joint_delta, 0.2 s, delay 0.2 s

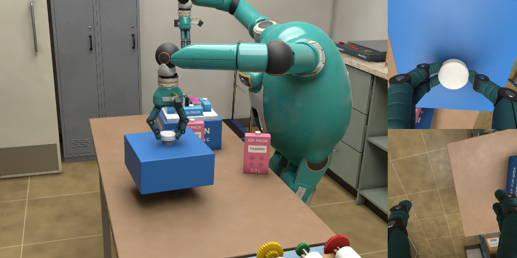R joints 87 102 -58 111 110 -99 -56, 371 -400 1097, 0 0 -100, 0 100 0, 126, tips 0 -75 146, 12 74 147, -12 74 147. L joints 91 82 -76 85 -79 87 36, 503 413 1000, 0 0 -100, 97 22 0, 38, tips 0 31 145, 12 -23 147, -12 -24 147. Torso joints 472. Base. Camera 597 1744 1504, -12 -93 -34, -99 12 1

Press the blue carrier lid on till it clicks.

R498500499500499502499500 L595497524504531607535485t500465485i500527489m500529488
